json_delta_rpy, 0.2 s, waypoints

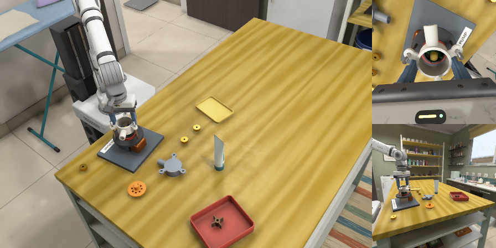R 417 -205 133, 1 0 -100, -81 -58 -1, 64. Camera 1236 -738 1025, -49 52 -70, 77 63 -7

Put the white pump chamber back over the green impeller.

{"arm": {"position": {"x": 0.0, "y": 0.1, "z": -16.5}, "rotation": {"roll": 0.0, "pitch": -0.1, "yaw": 0.0}, "grip": 0.49}}
